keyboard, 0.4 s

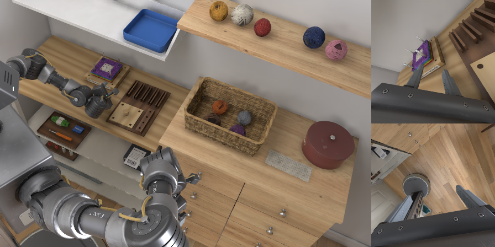R 40 1077 480, 0 100 0, 69 0 -73, 110. L -248 1336 1196, 8 43 90, 39 82 -43, 46. Base. Camera 1415, 7 79 60, 100 -9 0

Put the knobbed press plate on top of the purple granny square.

L> d37 r3 s70 k14 q6 l18
